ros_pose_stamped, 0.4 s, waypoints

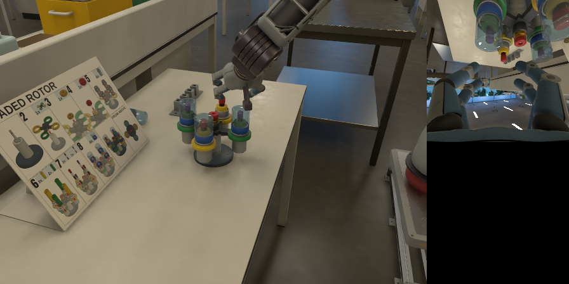R 820 -35 226, 33 -69 -64, 90 44 -1, 62, tips 18 -39 147, 18 39 146, -18 39 146, -18 -39 147. Base. Camera 611 827 601, 25 -81 -52, -95 -30 0
pose: {position: {x: 0.8202, y: -0.0351, z: 0.2256}, orientation: {x: 0.476, y: 0.771, z: -0.228, w: 0.357}}
gripper: {position: 0.0618}
thumb: {thumb_x: 0.0184, thumb_y: -0.0391, thumb_z: 0.1466}
index: {index_x: 0.0184, index_y: 0.0387, index_z: 0.1465}
middle: {middle_x: -0.0184, middle_y: 0.0391, middle_z: 0.1462}
ring: {ring_x: -0.0184, ring_y: -0.0389, ring_z: 0.1466}
base: {forward: 0.0000, left: 0.0000, turn_left: 0.000}

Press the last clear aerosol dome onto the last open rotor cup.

pose: {position: {x: 0.8913, y: -0.0565, z: 0.2308}, orientation: {x: 0.630, y: 0.714, z: -0.208, w: 0.223}}
gripper: {position: 0.0621}
thumb: {thumb_x: 0.0184, thumb_y: -0.0393, thumb_z: 0.1466}
index: {index_x: 0.0184, index_y: 0.0393, index_z: 0.1469}
middle: {middle_x: -0.0184, middle_y: 0.0397, middle_z: 0.1462}
ring: {ring_x: -0.0184, ring_y: -0.0387, ring_z: 0.1466}
base: {forward: -0.0001, left: 0.0000, turn_left: 0.000}
